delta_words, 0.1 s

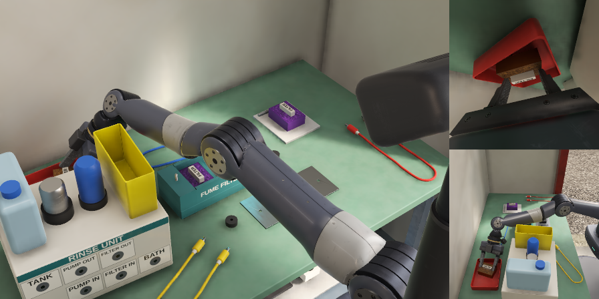R -372 987 1060, -65 74 -18, 26 0 -96, 62. Base. Camera 1037, 0 65 76, 100 0 0

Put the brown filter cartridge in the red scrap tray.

R up 9 tipaway 0 open 1
